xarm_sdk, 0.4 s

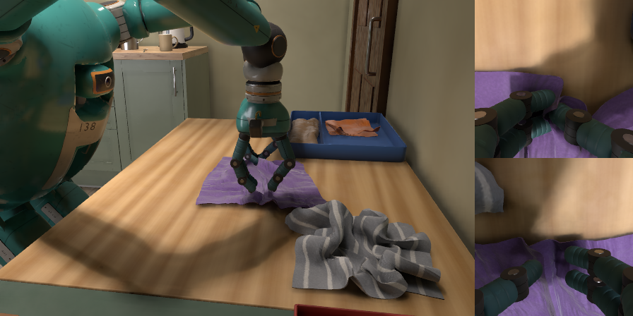R 551 -186 46, 0 0 -100, -100 -1 0, 18, tips 0 -18 145, 12 17 146, -12 17 147. L 519 32 16, 0 0 -100, 100 -4 0, 0, tips 0 5 142, 12 -7 145, -12 -6 144. Base. Camera 626 -845 318, -17 93 -32, 98 18 -1
right.set_servo_cartesian([551.1, -186.4, 46.3, 179.9, -0.1, -89.4])
right.set_gripper_position(124)
right.move_thumb(0.0, -18.3, 145.3)
right.move_index(11.5, 17.1, 146.4)
right.move_middle(-11.5, 17.2, 146.9)
left.set_servo_cartesian([519.0, 32.2, 16.4, 180.0, 0.1, 87.8])
left.set_gripper_position(0)
left.move_thumb(0.0, 4.5, 141.9)
left.move_index(11.5, -6.8, 144.8)
left.move_middle(-11.5, -6.1, 144.5)
base.move(0.0, 0.0, 0.0)

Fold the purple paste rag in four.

right.set_servo_cartesian([560.8, -186.3, 57.6, 178.7, 0.1, -89.3])
right.set_gripper_position(223)
right.move_thumb(0.0, -26.1, 145.3)
right.move_index(11.5, 25.9, 146.5)
right.move_middle(-11.5, 25.8, 146.8)
left.set_servo_cartesian([519.1, 32.2, 15.8, 180.0, 0.1, 87.8])
left.move_thumb(0.0, -18.1, 127.0)
left.move_index(11.5, 13.3, 134.1)
left.move_middle(-11.5, 13.6, 133.5)
base.move(0.0, 0.1, 0.0)
